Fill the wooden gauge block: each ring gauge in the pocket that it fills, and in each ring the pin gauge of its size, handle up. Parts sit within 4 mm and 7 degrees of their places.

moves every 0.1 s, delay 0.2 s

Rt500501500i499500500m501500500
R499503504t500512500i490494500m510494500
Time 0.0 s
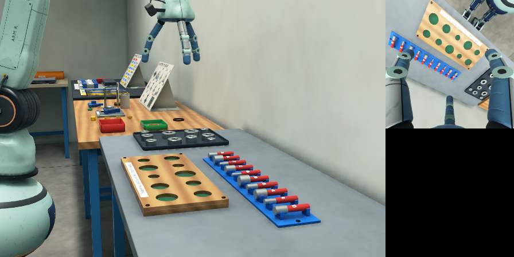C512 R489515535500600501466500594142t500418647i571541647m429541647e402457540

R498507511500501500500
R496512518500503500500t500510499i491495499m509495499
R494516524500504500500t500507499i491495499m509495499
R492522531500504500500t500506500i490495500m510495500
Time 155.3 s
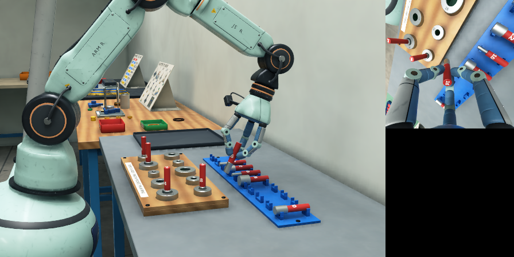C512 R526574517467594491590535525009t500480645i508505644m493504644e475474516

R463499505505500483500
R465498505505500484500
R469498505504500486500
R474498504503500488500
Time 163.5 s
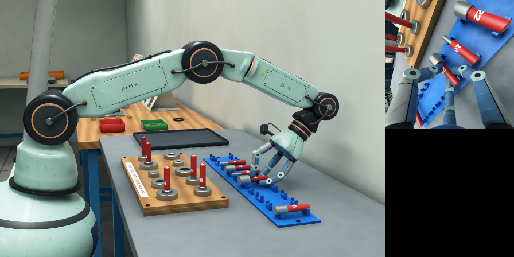C512 R544594527435574482572567520017t500477646i511506646m488507647e504517524

Ri491495495m510494494
hold
R501500500
R501495500
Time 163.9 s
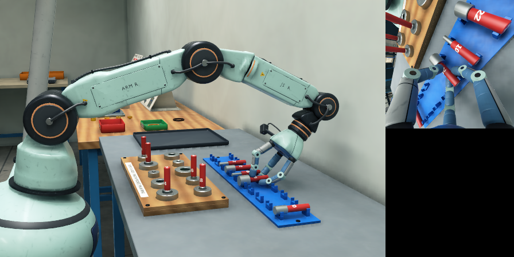C512 R544594527435574482571567520016t500477646i511506646m489506646e504517524

R500489500
R500482500
R500478500
R500476500
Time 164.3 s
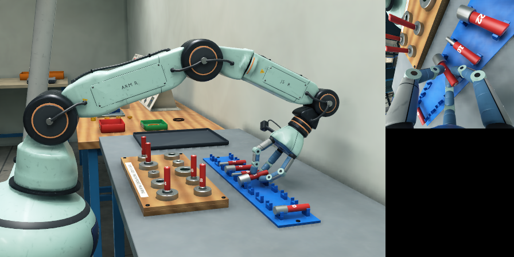C512 R544590527435574482572567520013t500481645i510505646m489505646e504516524

R499475500m507496496
R492474502501500498500i494496496m505496497
R483473505501500494500
R468478510503500489500
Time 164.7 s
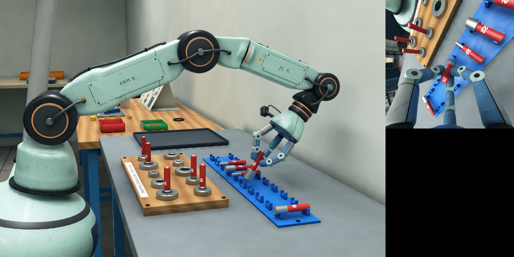C512 R544580527436575483572566520010t500481645i508505645m492505644e502511524

R455486514504499485500i495496497
R447491515505499483500
R446495515505500482500
R447498515505500482500
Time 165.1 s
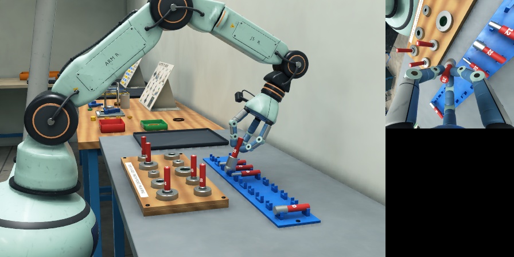C512 R528573532451586486583551523010t500481645i508505645m491505645e485486523

R449499515506500483500
R454500513505500485500
R461500511504500487500
R472500508503500491500
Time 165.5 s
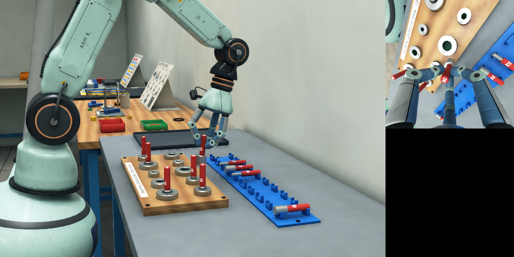C512 R506572538476597493593525526010t500481645i508505645m492505645e457464519

R483500505502500495500
R493500502
hold
hold
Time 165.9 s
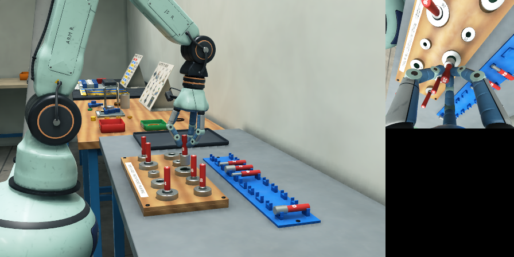C512 R496573541489599496596512527010t500481645i508505645m492505645e441457515

Rt500507496i494495496m507496496
Rt500510495i491493494m509494494
Rm510494494
Ri490493494
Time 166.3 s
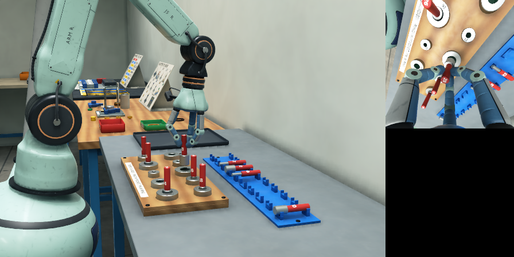C512 R496573541488599497595512527010t500481644i508505645m492505644e440457515

hold
Rm509494495
R500500500
R501504501501500499500
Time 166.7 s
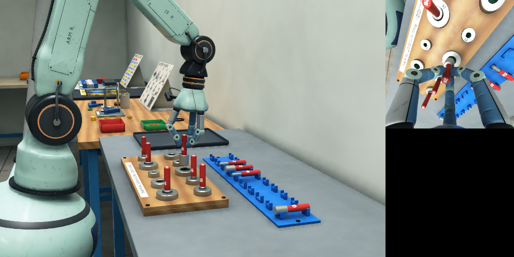C512 R496573541488599497595513527009t500481644i508504645m492505644e440457515

R502508501502500498500
R501509500
R500508500
R500509500
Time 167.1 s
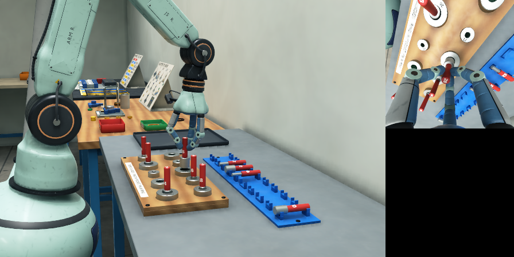C512 R496575541490599498596511527009t500481644i508504645m492505645e441458515

R500511500
R500511500
R500509500
R500505500
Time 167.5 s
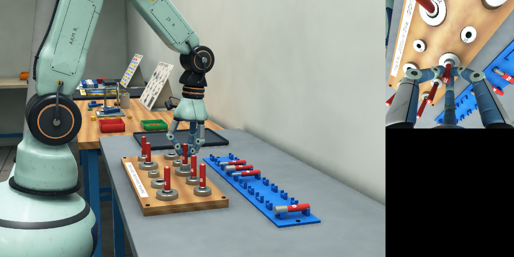C512 R496580541490599498596510527009t500481644i508504645m492505645e444458516

hold
hold
R500501500t500505498i495496497m504496497
Rt500500499i499500500m501500500
Rt500498500i502501500m498501500
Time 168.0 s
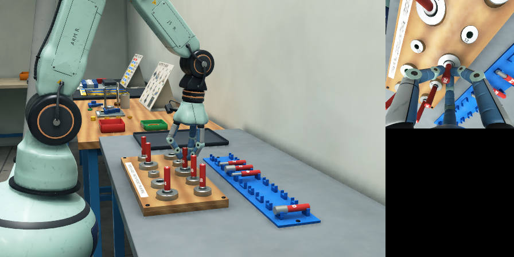C512 R496582541490599498596510527009t500481644i508504645m492505645e445459517

R500499500t500496500i504502500m497502500
R500495500t500496500i504502500m496502500
R500489500t500498500
R500480500t500500501i508505501m492504501
R502474500m492504501
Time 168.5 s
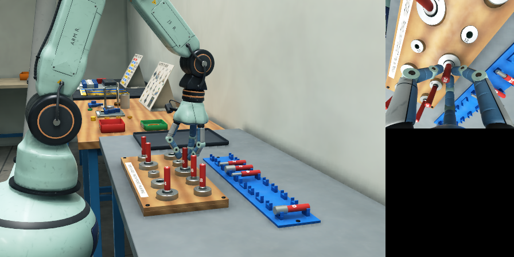C512 R496581541490599498596510527017t500477644i511506645m489507645e445459517

R512480503498500505500t500500501i506504501m493504501
R524490507497500510500t500500501i504502501
R535502510496500514500
R541510511495500517500t500500501
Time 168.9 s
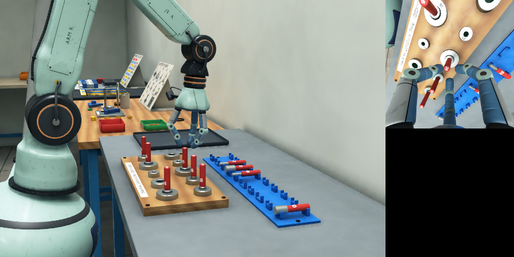C512 R498572542487599497595513527028t500477645i519511646m481511646e442458515

R542514511494500518500
R542515511494500517500
R542517511495500517500
R541519511495500516500
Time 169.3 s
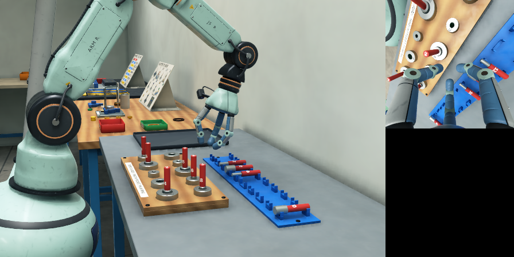C512 R514574546464593490589537525031t500476647i521511647m480512646e467471525

R537521510496500515500
R529520508496500512500
R520516505497500508500
R512511504498500505500
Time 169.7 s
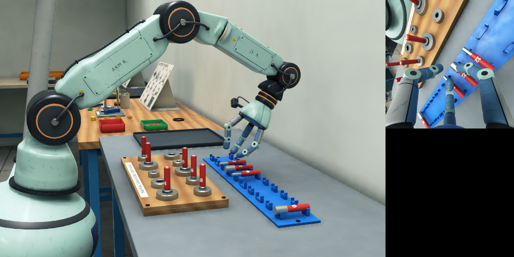C512 R531581551443580484577560522031t500476647i521512647m480512646e491497534

R505506502
R501502500500500501500
R500500500
hold
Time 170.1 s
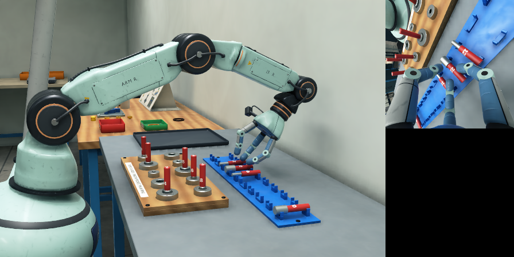C512 R537586553436574482572567520031t500476647i521512647m480512646e499512537

hold
hold
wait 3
R500506498t500503499i497499499m502499499
R500511497t500506498i493496497m507496498
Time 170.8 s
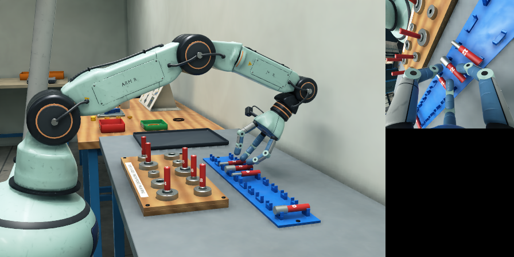C512 R537586553436574482571567520031t500476647i521512647m480512646e499513537

R500513498t500502499i497499499m502499499
R500513499t500504499i494497498m505497498
R501513500t500497502i503502502m497501502
R501511500t500497501
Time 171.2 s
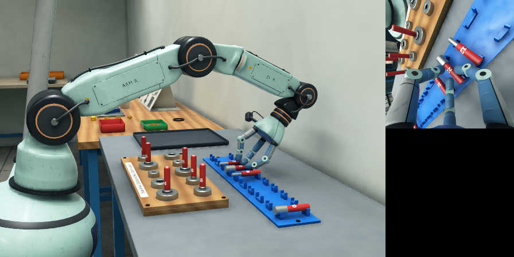C512 R537590552435574482571567520023t500480645i516509645m483510645e500514536

R500506500t500497501m497502502
hold
Ri504501501m497502501
Ri505501501
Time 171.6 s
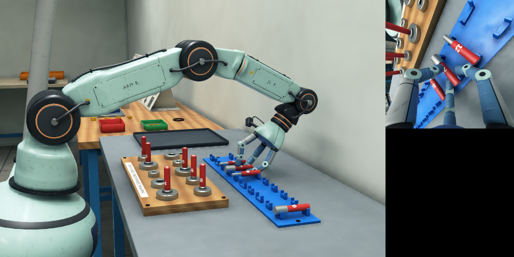C512 R537594552435574482571567520025t500478646i516511646m483511646e500517537

Rt500499500i499498501m502498501
Ri498498501
Ri497497500m504497500
Ri496497500m505497500
Ri496497500m505497500
Ri496498500m505497500
Rt500501500i498499499m503498498
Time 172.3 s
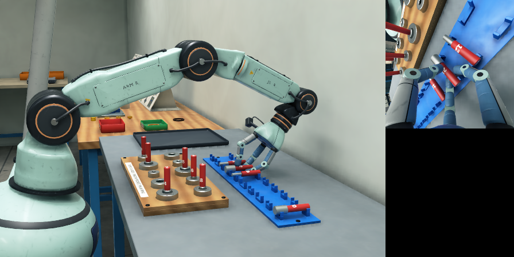C512 R537594552435574482571567520021t500477646i514508647m486508647e500517537

Rt500505499i495497497m506496496
Rt500507497i492496495m508495494
Rt500508497i492495495m509495494
Rt500508497i491495495m510494494
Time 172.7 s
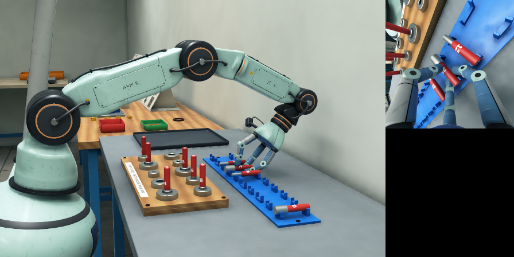C512 R537594552435574482571567520018t500477646i512506647m488507647e500517537

R500500500i491495495
R500495500
R500489500
R500482500
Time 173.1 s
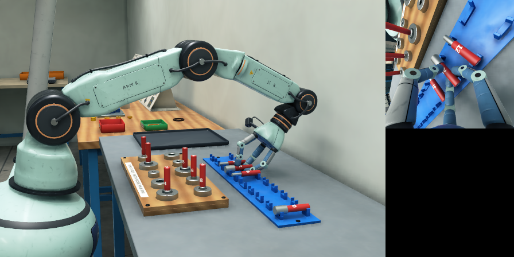C512 R537594552435574482571567520016t500478646i511506646m489507646e500517537

R500477500
R498473502500501499500
R493471504501501497500
R479472511502500493500m506497497
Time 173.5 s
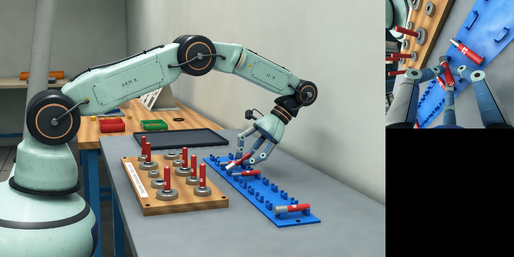C512 R537587552436574482572567520010t500481645i509505645m491505645e499513536

R465475519503499488500
R456481524504499485500
R452487526505500484500t500505498i494496496m506496497
R451492526505500483500
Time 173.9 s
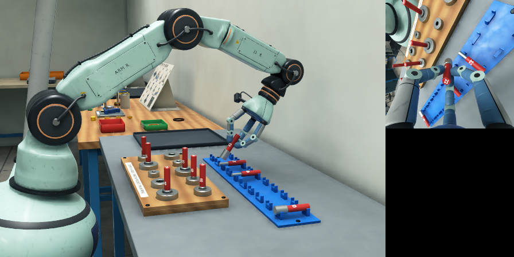C512 R529575557444581484578558522010t500481645i509505645m492505645e488493536

R451496527505500483500
R451499527505500483500
R452500526505501484500
R457500523505500486500
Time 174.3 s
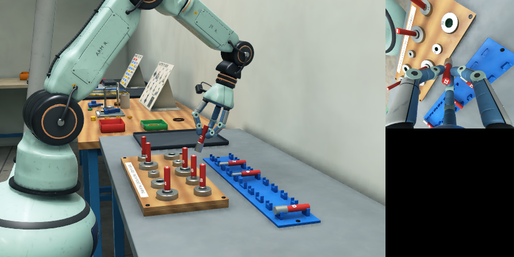C512 R507572568467594490590534525010t500481645i509505645m492504645e464471533

R464500519504500488500
R475501514503500491500
R485500509503500495500
R493500504
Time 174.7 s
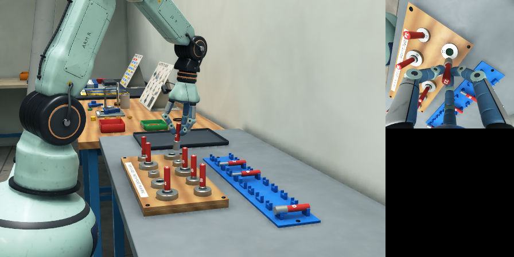C512 R489573578489599496596512527010t500481645i509504645m492504645e447462527

Ri495496497m505497497
R500500500
hold
Rt500507497i493495496m507496496
